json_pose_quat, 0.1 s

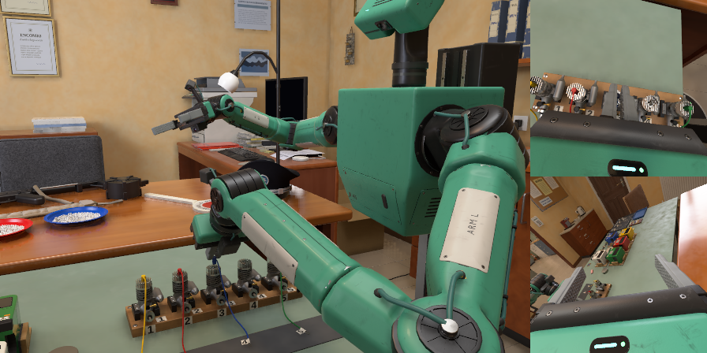R 553 -332 1086, 76 62 -19, 55 -77 -31, 110. L 496 32 857, 11 -67 -73, -98 -17 1, 6. Camera 606 817 1169, -26 -95 -20, -96 27 0
{"right": {"position": [0.553, -0.332, 1.086], "rotation": [0.306, -0.759, -0.141, -0.557], "gripper": 0.110}, "left": {"position": [0.496, 0.032, 0.857], "rotation": [0.238, 0.713, -0.597, 0.279], "gripper": 0.006}}

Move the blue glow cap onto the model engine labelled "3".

{"right": {"rotation": [0.306, -0.759, -0.141, -0.558]}, "left": {"position": [0.498, 0.032, 0.854], "rotation": [0.237, 0.713, -0.597, 0.281], "gripper": 0.000}}
